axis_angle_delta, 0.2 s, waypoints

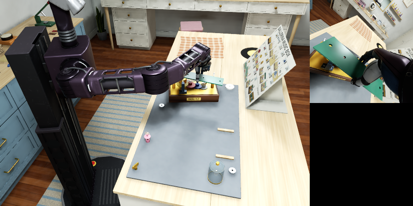R 602 22 1042, 0 0 -100, 40 92 0, 51, tips 13 6 105, 20 70 105, 6 70 105, -8 35 47, -18 35 43. Base. Camera 346 -948 1704, 3 77 -64, 100 -8 -5

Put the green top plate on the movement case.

position: -0.7 3.2 0.8; rotation: 0.01 -0.05 1.00 9.6; gripper: 3.7; thumb: 0.1 1.5 -0.1; index: -0.1 -0.7 -0.1; middle: 0.0 -0.8 -0.1; ring: 0.0 0.0 0.0; little: 0.0 0.0 0.0
base: 0.0 -0.1 0.0
